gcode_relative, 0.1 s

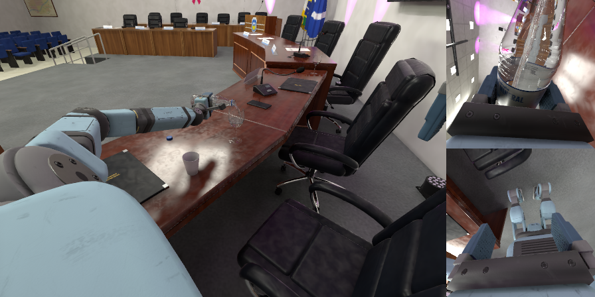R 430 49 1346, 0 0 -100, 0 -100 0, 94. L 634 887 1071, 81 59 0, 4 -6 -100, 62. Camera 120 72 1457, 49 67 -57, 81 -59 0

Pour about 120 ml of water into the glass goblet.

T2 G91 G1 X-0.2 Y-0.1 Z0.6 A0.3 B0.1 C0.0 S51.4
